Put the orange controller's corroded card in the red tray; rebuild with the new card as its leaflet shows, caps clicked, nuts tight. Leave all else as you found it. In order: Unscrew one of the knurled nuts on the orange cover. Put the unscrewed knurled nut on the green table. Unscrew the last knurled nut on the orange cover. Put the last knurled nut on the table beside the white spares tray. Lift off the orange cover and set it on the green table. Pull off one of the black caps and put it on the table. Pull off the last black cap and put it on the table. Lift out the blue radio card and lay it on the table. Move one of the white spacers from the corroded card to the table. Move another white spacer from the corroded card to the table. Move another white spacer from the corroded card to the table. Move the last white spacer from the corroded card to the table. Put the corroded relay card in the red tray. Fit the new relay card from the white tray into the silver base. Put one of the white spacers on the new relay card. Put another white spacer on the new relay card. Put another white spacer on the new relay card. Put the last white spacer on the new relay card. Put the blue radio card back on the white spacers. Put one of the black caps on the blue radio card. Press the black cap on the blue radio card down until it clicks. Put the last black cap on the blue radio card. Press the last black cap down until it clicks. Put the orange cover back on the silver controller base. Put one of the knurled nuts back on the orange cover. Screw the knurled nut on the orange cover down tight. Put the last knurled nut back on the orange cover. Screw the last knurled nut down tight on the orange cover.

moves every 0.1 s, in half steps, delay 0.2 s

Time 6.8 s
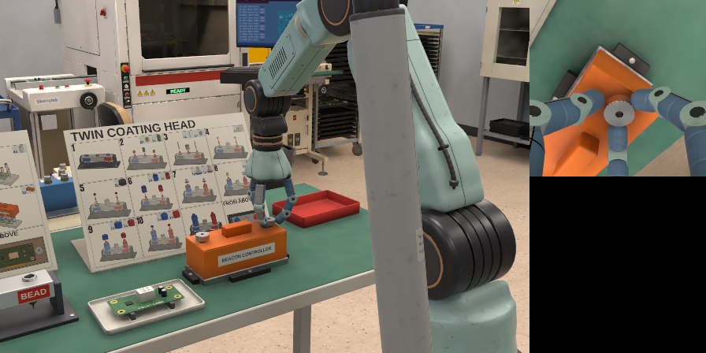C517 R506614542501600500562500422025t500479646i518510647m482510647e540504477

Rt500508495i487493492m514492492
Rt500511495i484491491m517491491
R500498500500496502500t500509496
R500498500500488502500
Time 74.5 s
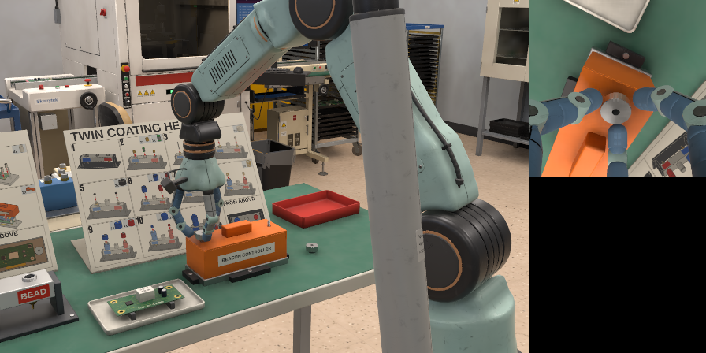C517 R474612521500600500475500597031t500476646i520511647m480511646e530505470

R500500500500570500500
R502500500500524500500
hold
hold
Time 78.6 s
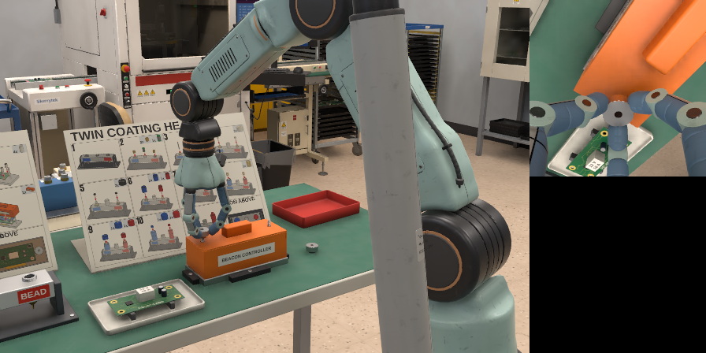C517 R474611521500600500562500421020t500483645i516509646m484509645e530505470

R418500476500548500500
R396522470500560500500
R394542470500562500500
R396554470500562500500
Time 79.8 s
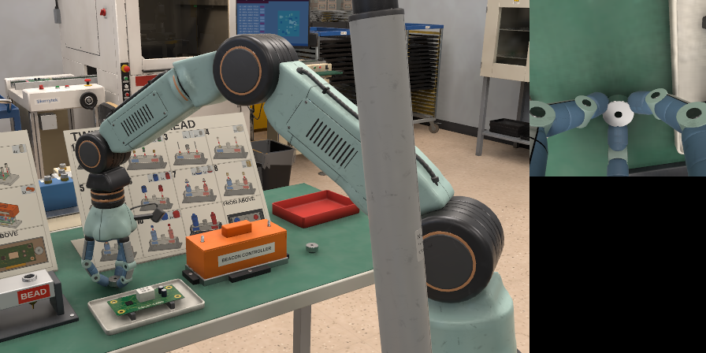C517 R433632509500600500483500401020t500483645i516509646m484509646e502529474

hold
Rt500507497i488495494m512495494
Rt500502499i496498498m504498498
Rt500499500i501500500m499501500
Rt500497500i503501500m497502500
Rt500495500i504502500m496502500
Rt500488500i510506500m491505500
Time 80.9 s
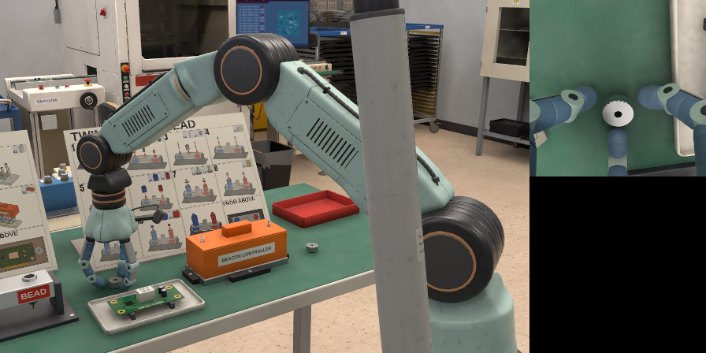C517 R433632509500600500483500401043t500471646i526515646m475515646e502529474

R504450502500502500500
R526426510500510500500
R550410520500520500500
R574416530500528500500
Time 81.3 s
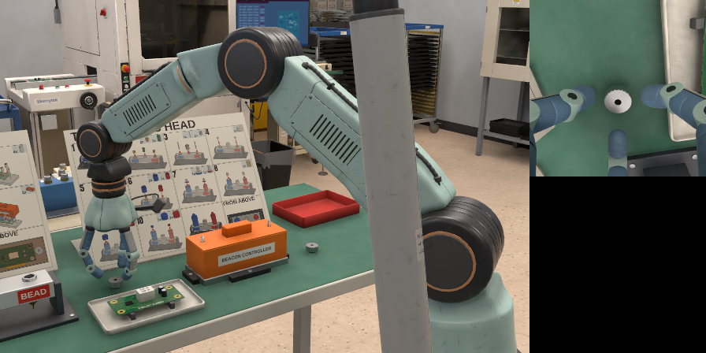C517 R435622510500600500480500402045t500470647i526515646m474515647e506524472

R588428536500536498500
R596438538498540498500
R600446538498540498500
R604454540500542498500
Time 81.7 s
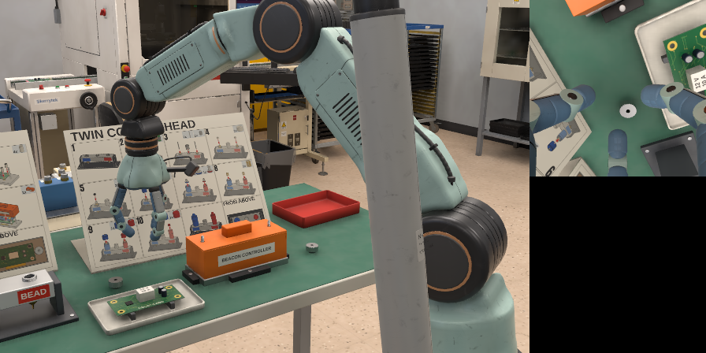C517 R454606517499600500456500410045t500470647i526515646m474515647e520511471

R606462542500544498500
R608474544500544498500
R606492542500542498500
R594524538500538498500
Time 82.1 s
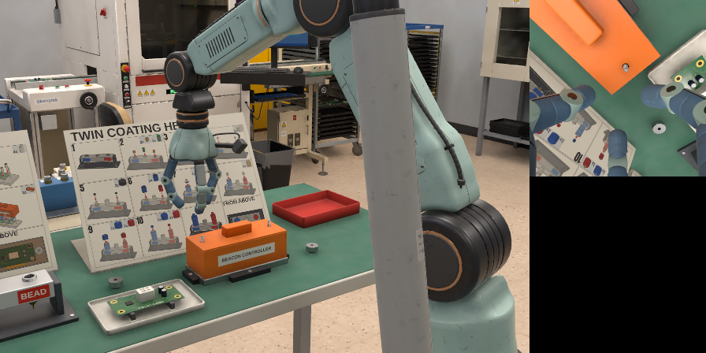C517 R477597527499600500430499429045t500470647i526515646m474515647e534503469

R574554530500530498500
R542566518500518498500
R514562506
R500546500
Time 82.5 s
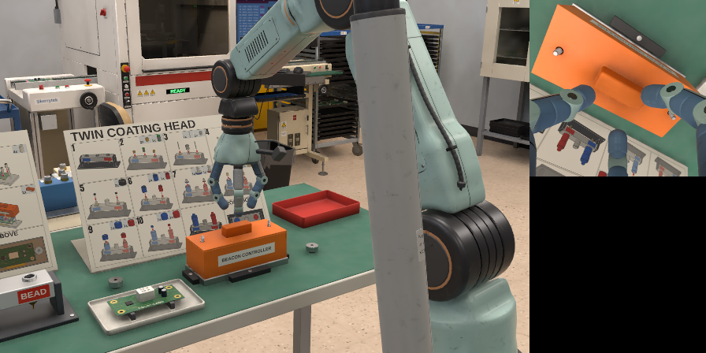C517 R493607533499600499416499446045t500470647i526515646m474515647e538502471

R498528500
R500512500
hold
hold
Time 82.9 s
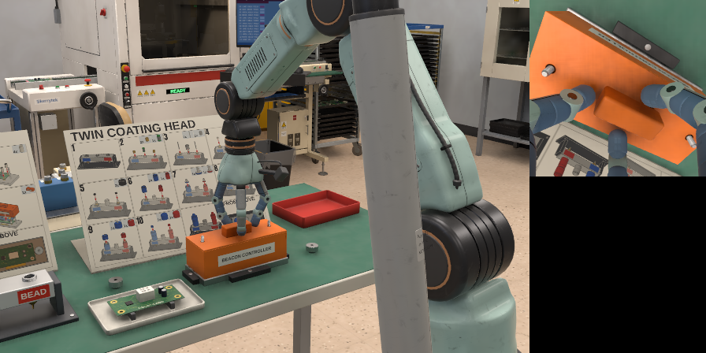C517 R493614533500600500416500446045t500470647i526515646m474515647e536504474

hold
Rt500505500i496498500m505497500
hold
Rt500505500m505497500
Rt500505500i496498500m505497500
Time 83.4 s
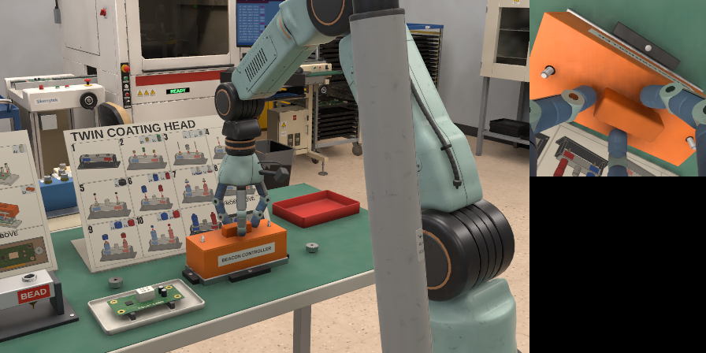C517 R493614533500600500416500446038t500474647i524514646m477513647e536504474

Rt500501500i497498500m505497500
Rt500499500i497498500m505497500
Ri497498501m505497500
Ri497498501m501500500
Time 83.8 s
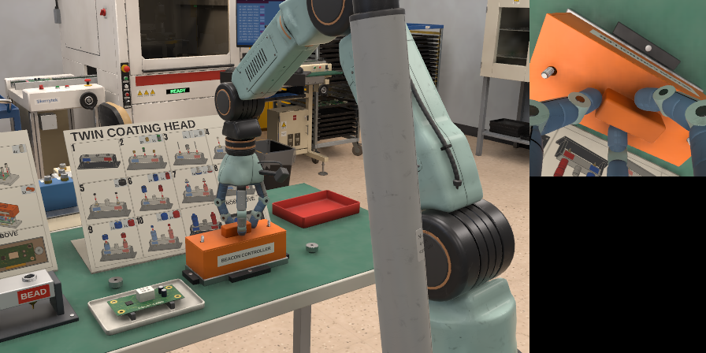C517 R493614533500600500416500446030t500475647i520512646m482510647e536504474

Ri496497500
R500502500t500502500i498499499m503498499
Rt500508497i490494495m512493494
Rt500512495i486492492m517491491
R500478500t500513494i484491491m518491490
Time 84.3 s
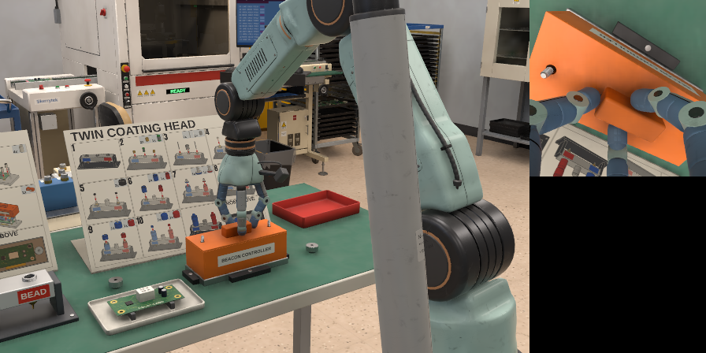C517 R493614533500600500416500446026t500476647i518510647m484509647e536504474

R500440500t500513495i483491491m518491490
R500402500
R500378500t500513495i482490490m519490489
R522388504500500500500t500514493i479489488m521488487
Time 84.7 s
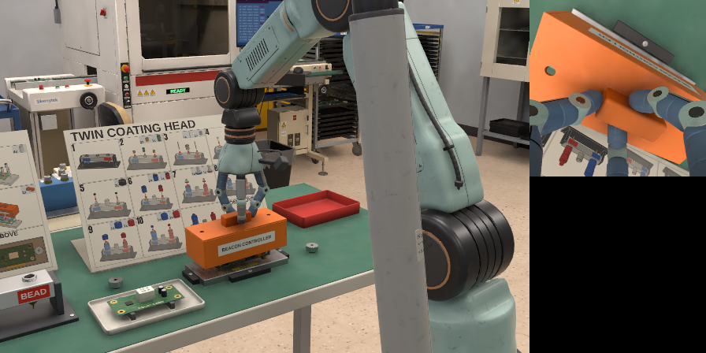C517 R493602533500600500416500446024t500478646i518510646m485508646e539501470

R558422508t500516492i477488486m523487485
R588460514t500517492i476487485m524487484
R604490516
R606510516
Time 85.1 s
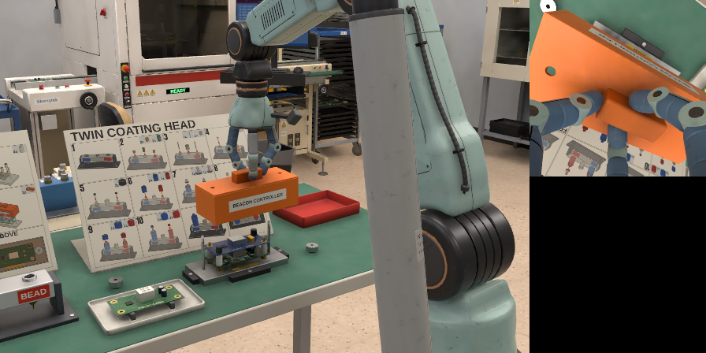C517 R504584535499600500416500446023t500478645i517510646m485508646e547496463

R606520516
R606530516
R604538516
R600548516
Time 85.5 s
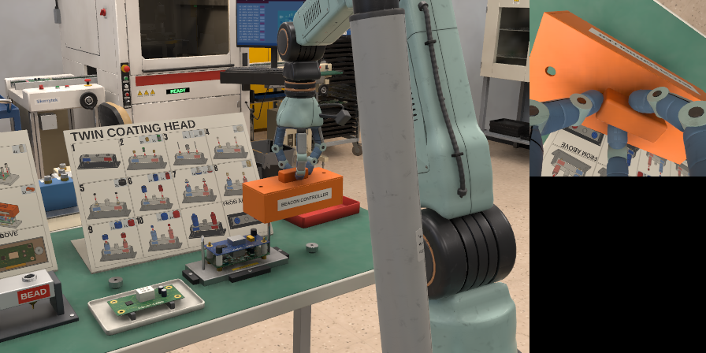C517 R527588538499600500416499446023t500478645i517509646m485508646e552495460

R594556514
R580570512
R562584510
R538582506i476488486
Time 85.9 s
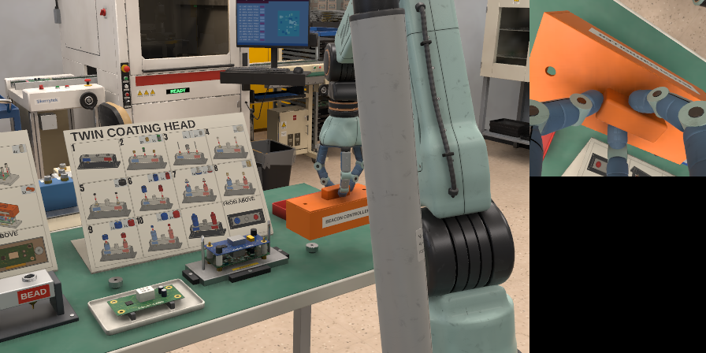C517 R547601542499600500416499446023t500478645i517509646m485508646e554496465

R516568502
R502548500
R498528500
R500514500
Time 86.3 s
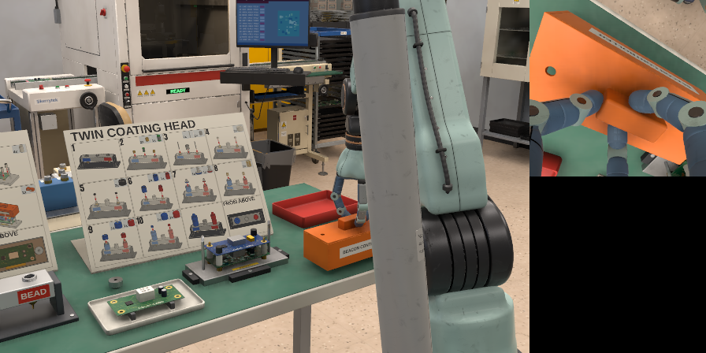C517 R552615543500600500416500446023t500478645i517510646m485508646e554499474

hold
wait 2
Rt500508497i487494494m513494494
Rt500501500i499500500m501500500
Rt500498500i502501500m498501500
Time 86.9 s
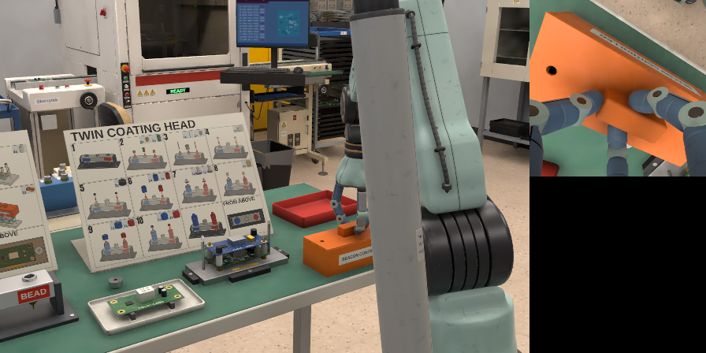C517 R552617543500600500416500446025t500477646i518510646m485508647e554500475

Rt500496500i503502500m497502500
Rt500493500i506504500m491505500
Rt500493500i507504500m490506500
Rt500498500i504503500m493504500
Rm498502500
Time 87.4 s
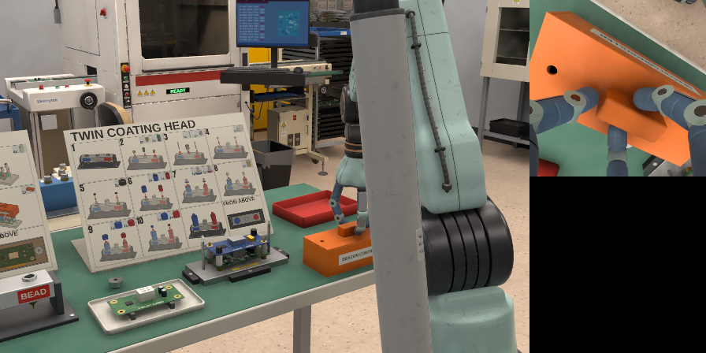C517 R552617543500600500416500446039t500471646i523513646m477513647e554500475

R500478500
R500438500
R478424492500504500500
R436444480500514500500
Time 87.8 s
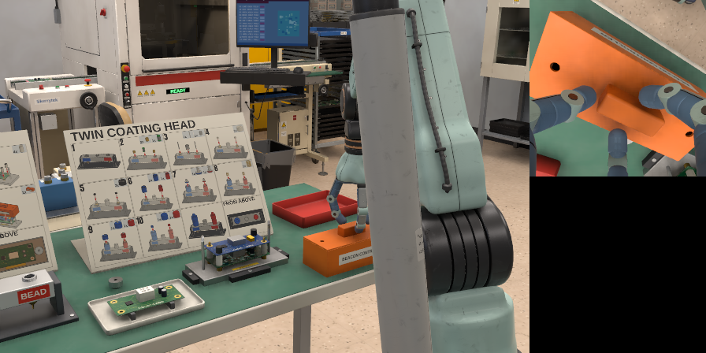C517 R552611543500600500416500446042t500471646i525515646m475515647e554498471

R402470472500520500500
R390488465498524500500
R390502465498524500500t500500501
R388508465500524502500
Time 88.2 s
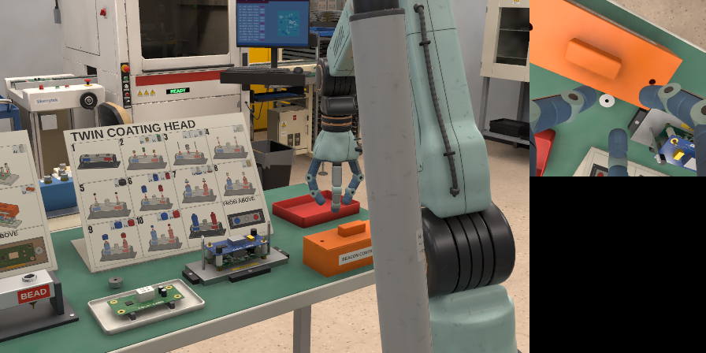C517 R534603537501600500409501458042t500471646i525515646m475515647e552496464

R386512465500524502500
R386514465500524502500
R386520465500524502500
R386524465500526502500
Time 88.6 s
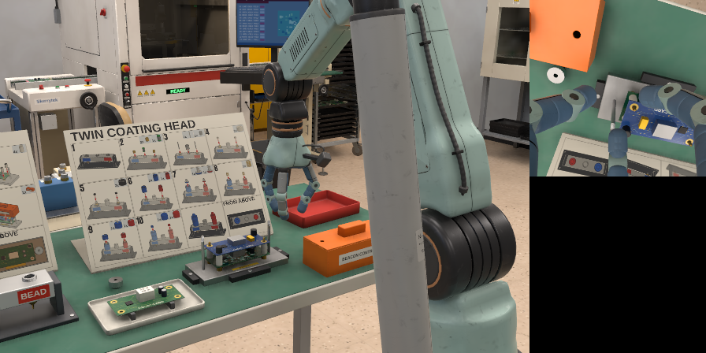C517 R510605529501600500403501475042t500471647i525515646m475515647e546497464

R392532468500524502500
R402544470500520504500
R426552478498516504500
R464550490
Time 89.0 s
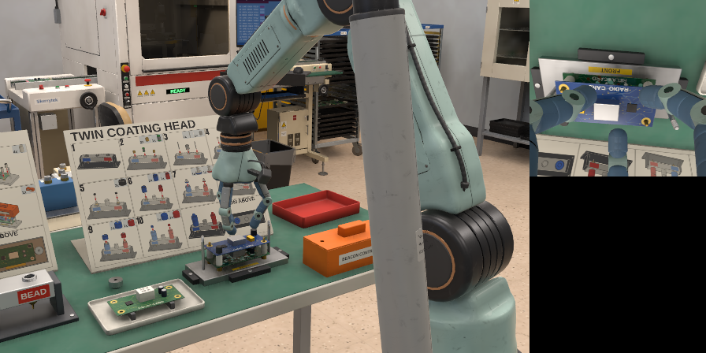C517 R487612522501600501400501493042t500471647i525515646m475515647e536502468

R490536498500502502500
R500518500
hold
hold
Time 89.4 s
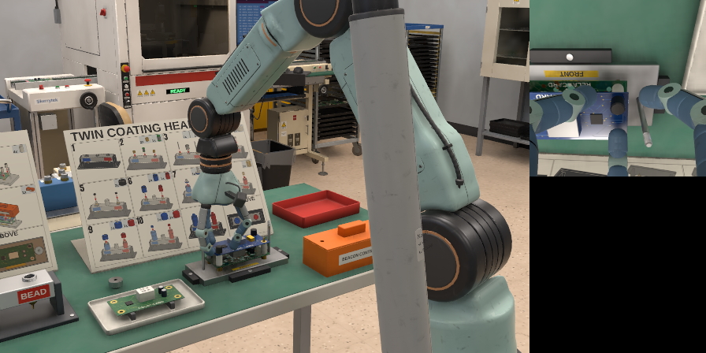C517 R482619521500600500400500496042t500471647i525515646m475515647e531505471

hold
Rt500506500i496498500m504497500
hold
Rt500506500i496498500m504497500
Rt500506500i496497500m505497500
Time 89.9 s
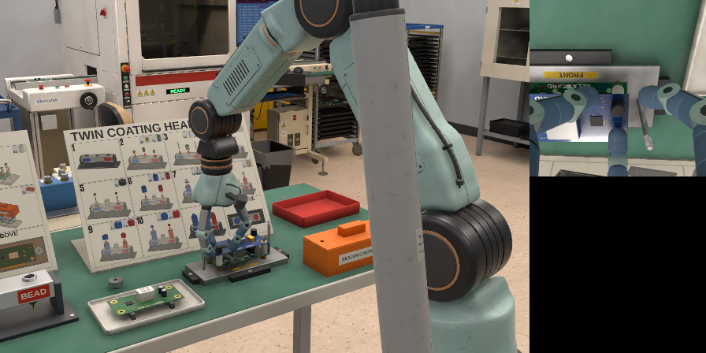C517 R482619521500600500400500496035t500476647i523513646m477513647e532505471

Rt500506500i496497500m505498500
Rt500506500i496497500m505498500
Rt500506500i496498500m505497500
Rt500506500i496498500m505497500
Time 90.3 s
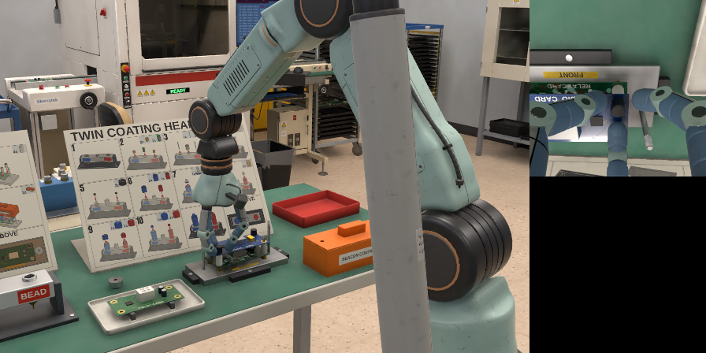C517 R482619521500600500400500496023t500483647i518510647m483510647e532505471

Rt500506500i496498500m505497500
Rt500501500i496498500m505497500
Rt500500499i496498500m505497500
Ri496497500m505497500
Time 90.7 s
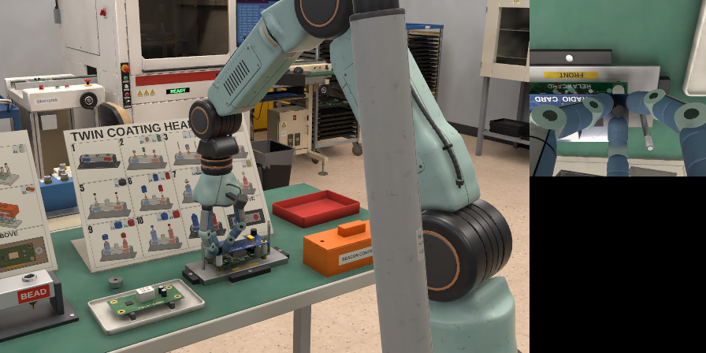C517 R482619521500600500400500496012t500487648i514508647m488507647e532505471

Ri498499500m501499499
Rt500507497i494497497m507496496
Rt500512495i488494493m513493492
Rt500516493i484491490m517491489
R500500498t500514493
R498498496i485490490
R496496496
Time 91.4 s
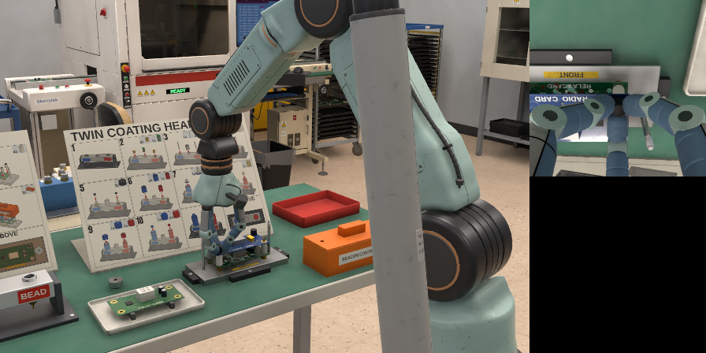C517 R482619521500600500400500496007t500489647i511507646m491505646e532505471

R496492496
R498490498
R502490500
R502492502
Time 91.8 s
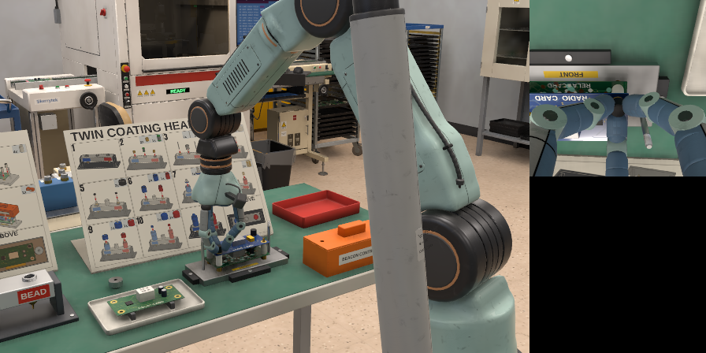C517 R482618520500600500400500496007t500488647i511507646m491504646e532504470

hold
hold
Rt500509495i490491493m511496494
hold
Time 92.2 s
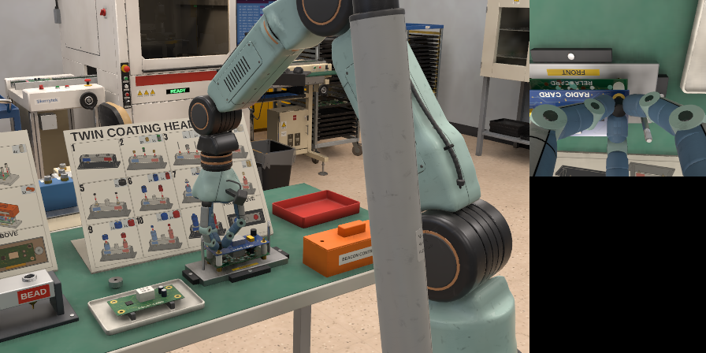C517 R482617521500600500400500496007t500489647i511507646m491504646e532504470

R500488500
R500464500t500509496i488492493m510494494
R478450498
R442452494
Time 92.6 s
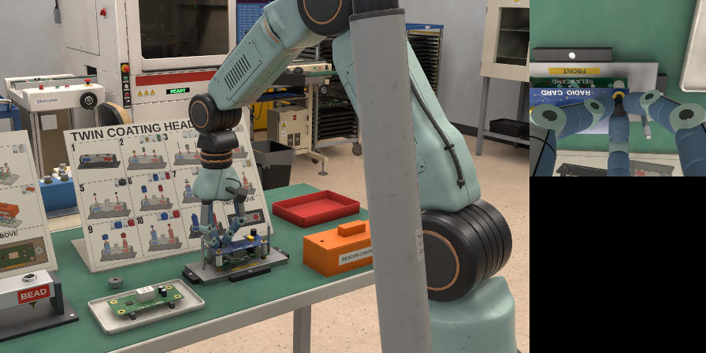C517 R482614521500600500400500496008t500489646i513506646m492506646e534503469

R410472490
R394506488t500510495i487493492m510493494
R394536488t500511494i485492491m511492493
R400558490t500513494i484491490m513491492
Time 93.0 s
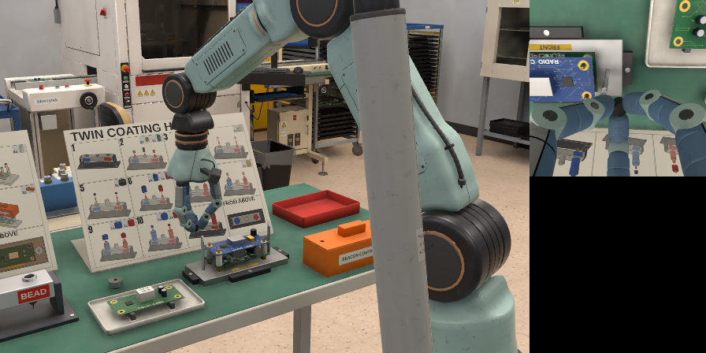C517 R465608519500600500400500496008t500488647i513506646m492505646e526507470

R418576492t500513493i483490489m514492491
R442592494
R466586496
R488560498
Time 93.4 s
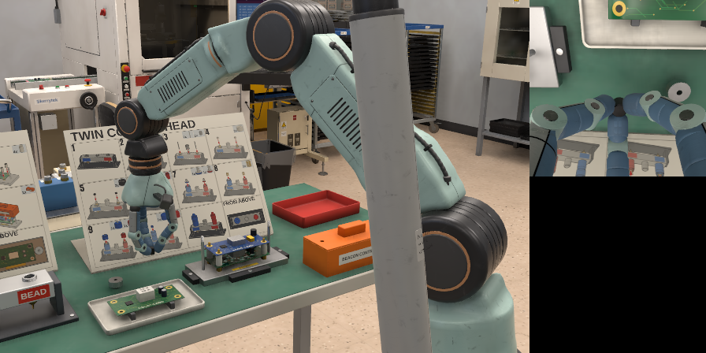C517 R447624516501600500400501496007t500489646i512507646m492505646e511520475

R498534500
Rt500511495i486491492m511493493
R502504500t500509496i489492493m509494495
Ri488492493
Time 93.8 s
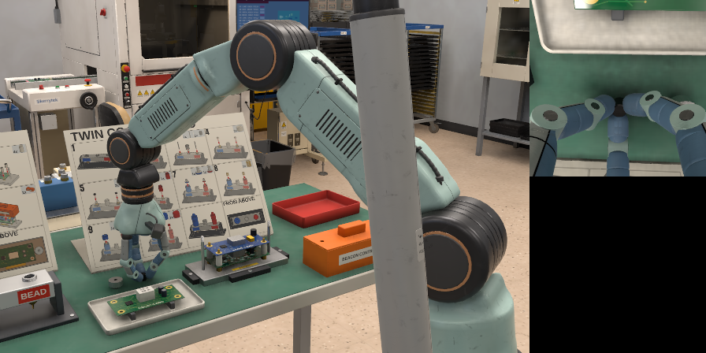C517 R445633516500600500400500496007t500489646i512507646m492505646e508524476

Rm509495495
R500500500t500505498i494496497m505497498
Rt500501500i499500500m501500500
Rt500498500i502501500m498501500
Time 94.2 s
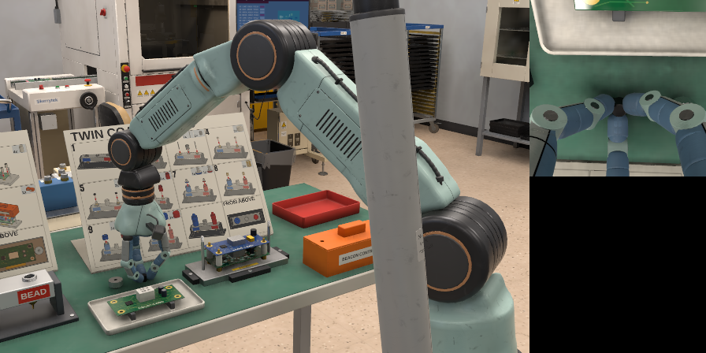C517 R445633516500600500400500496008t500488647i512507646m491505646e508524476

Rt500496499i503502499m497502499
Rt500492499i506503499m492504499
Ri506504500
Rt500496500i502501501
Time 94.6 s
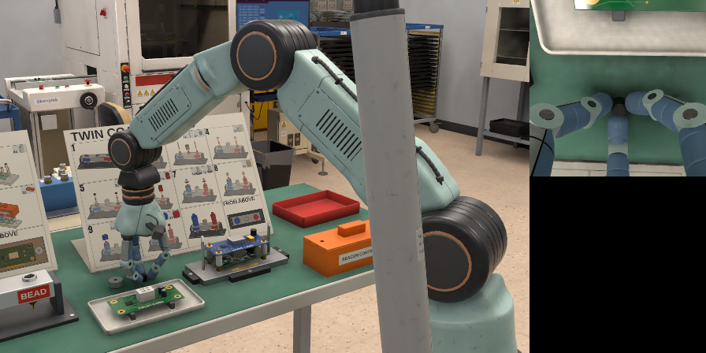C517 R445633516500600500400500496016t500484647i515509646m488507646e508524476

hold
R500492500
R500480500t500501500
R506456504500504500500
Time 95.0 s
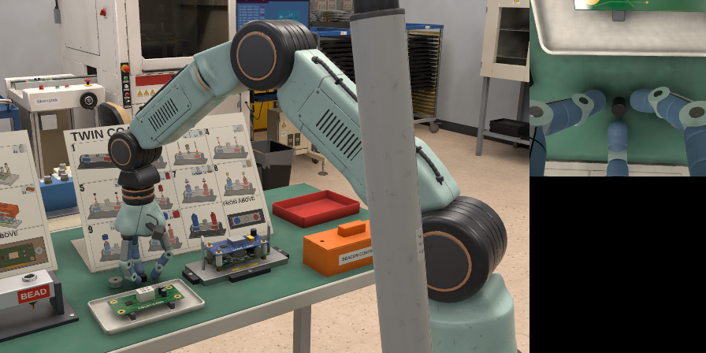C517 R445632516500600500400500496024t500479647i518510647m483510646e508524476

R520424510500512500500
R542412520500522500500
R564422530500534500500
R580440538500546498500
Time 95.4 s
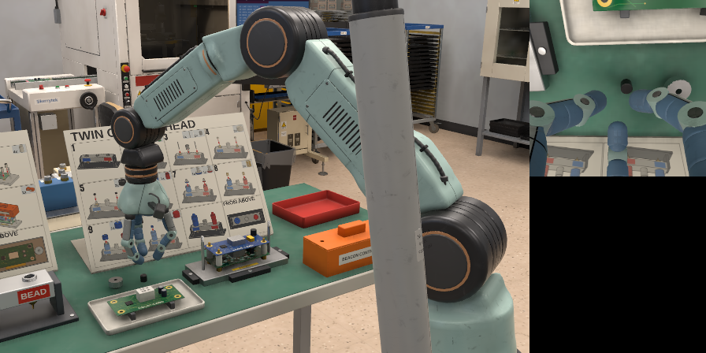C517 R450618519499600500400499505024t500481647i517510647m483510646e515517474

R590458546500552498500
R596474548500554498500
R598484548500556500500
R598492548500556500500
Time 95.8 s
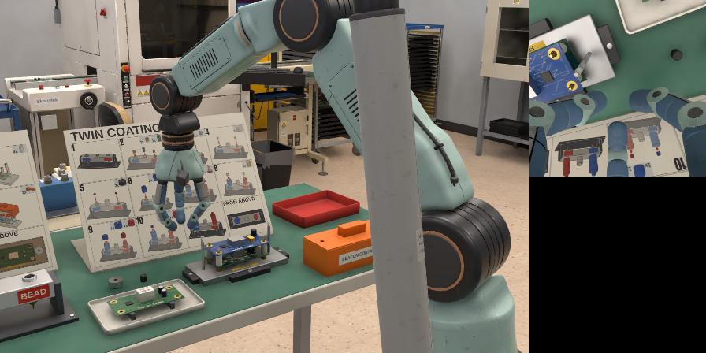C517 R469608528500600500409500541024t500481647i517510647m483510646e527508474

R598502548500554498500
R596518546500552498500
R586534542500550498500
R562548532500536498500
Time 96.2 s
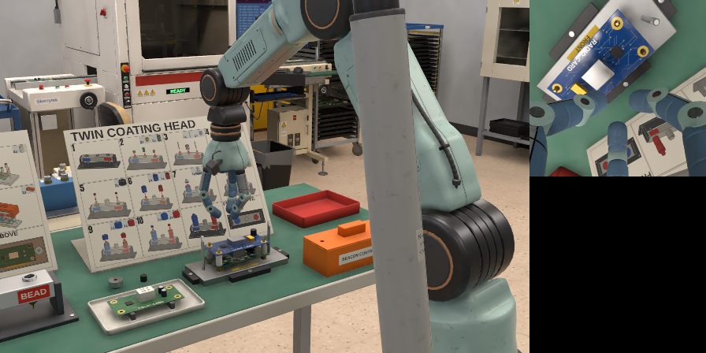C517 R490608539499600500434500575024t500481647i517510647m483510646e535505475

R528556516500516500500
R506546504
R500522498
hold
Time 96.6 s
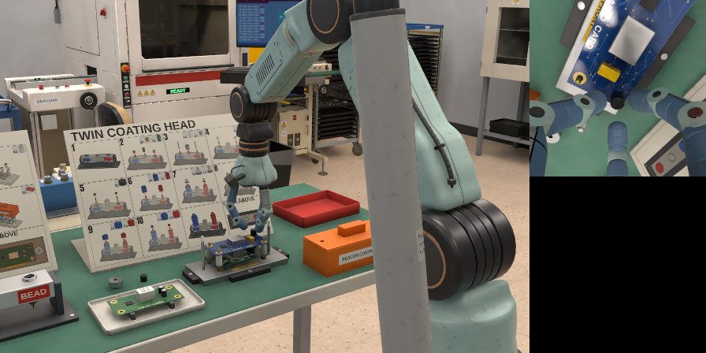C517 R499619543499600500447500585024t500481647i517510647m483510646e536508480

hold
hold
Rt500505500i495498500m503498501
hold
Rt500505500i495497500m504498500
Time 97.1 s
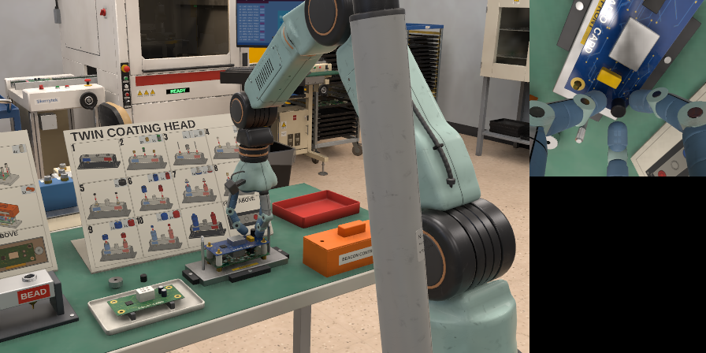C517 R499620543500600500447500585023t500481647i517510647m483510646e536508480

Rt500505500i495497500m505497500
Rt500505500i495497500m505497500
Rt500500499i499499500m505497500
Rt500499500m505497500
